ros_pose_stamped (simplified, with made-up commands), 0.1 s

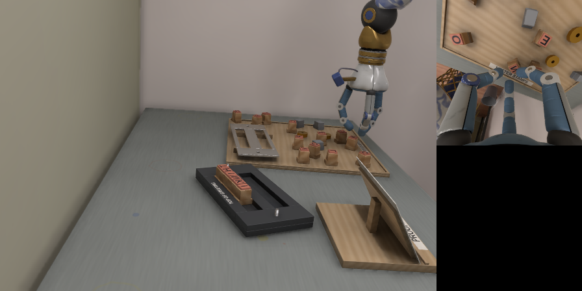R 343 -228 63, 0 1 -100, -6 -100 -1, 22, tips 0 -20 148, 20 11 146, -12 7 147. Base. Camera 694 803 347, -2 -95 -32, -100 0 6
pose: {position: {x: 0.3429, y: -0.2277, z: 0.0635}, orientation: {x: -1.000, y: 0.029, z: 0.000, w: 0.003}}
gripper: {position: 0.0219}
thumb: {thumb_x: 0.0000, thumb_y: -0.0204, thumb_z: 0.1477}
index: {index_x: 0.0198, index_y: 0.0113, index_z: 0.1455}
middle: {middle_x: -0.0118, middle_y: 0.0069, middle_z: 0.1466}
base: {forward: 0.0000, left: 0.0000, turn_left: 0.000}

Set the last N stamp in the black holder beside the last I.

pose: {position: {x: 0.3430, y: -0.2278, z: 0.0637}, orientation: {x: -1.000, y: 0.029, z: 0.000, w: 0.003}}
gripper: {position: 0.0243}
thumb: {thumb_x: 0.0000, thumb_y: -0.0131, thumb_z: 0.1468}
index: {index_x: 0.0292, index_y: 0.0168, index_z: 0.1465}
middle: {middle_x: -0.0122, middle_y: 0.0072, middle_z: 0.1464}
base: {forward: -0.0002, left: 0.0000, turn_left: 0.000}
